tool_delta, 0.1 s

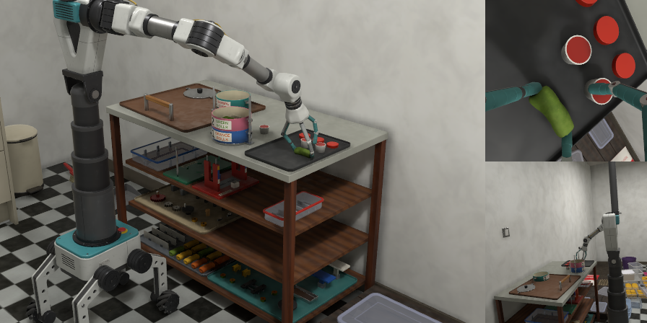R 236 967 2419, 28 92 27, 93 -19 -31, 75, tips 0 -45 200, 36 21 199, -39 24 200. Base. Camera 995, 0 39 92, 100 0 0

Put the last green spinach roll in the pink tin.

R512505469500500500496t500502500i500500500m502497500 B500500500
